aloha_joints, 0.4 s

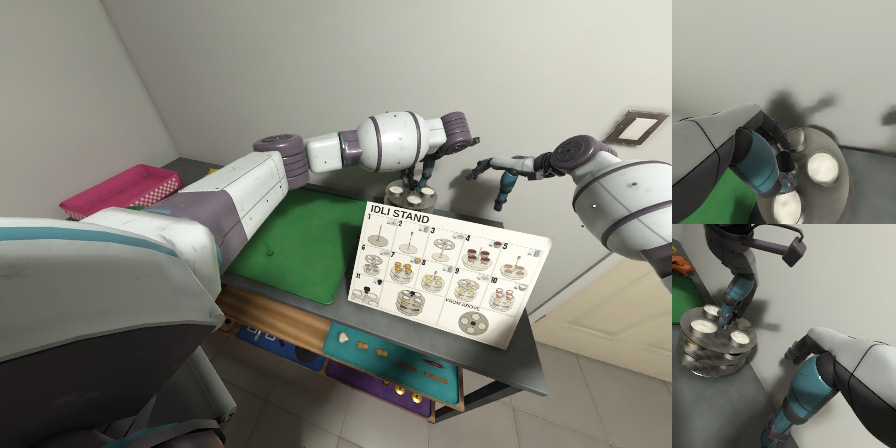R joints 96 11 -69 50 90 -50 -30, 959 104 193, 11 18 -98, 52 83 21, 119, tips 21 -14 152, 30 130 154, 6 130 154. L joints 94 38 -74 79 41 -101 99, 872 315 172, 1 -2 -100, -43 -90 2, 41, tips 21 -27 153, 34 -89 154, 9 -89 154. Torso joints 505. Base. Head 42 43. Camera 160 55 629, 54 49 -69, 67 -74 0
[1.649, 0.659, -1.284, 1.383, 0.720, -1.761, 1.727, 0.35, 0.021, -0.027, 0.153, 0.034, -0.089, 0.154, 0.009, -0.089, 0.154, 1.668, 0.197, -1.196, 0.879, 1.565, -0.876, -0.522, 1.00, 0.021, -0.014, 0.152, 0.030, 0.130, 0.154, 0.006, 0.130, 0.154, 0.505, 0.000, 0.000, 0.000, 0.735, 0.758]

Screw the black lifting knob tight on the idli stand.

[1.649, 0.572, -1.255, 1.263, 0.708, -1.926, 1.911, 0.35, 0.022, -0.028, 0.153, 0.033, -0.089, 0.155, 0.009, -0.089, 0.154, 1.668, 0.197, -1.196, 0.882, 1.564, -0.876, -0.519, 1.00, 0.021, -0.014, 0.152, 0.030, 0.130, 0.154, 0.006, 0.130, 0.155, 0.505, 0.000, 0.000, 0.000, 0.735, 0.757]
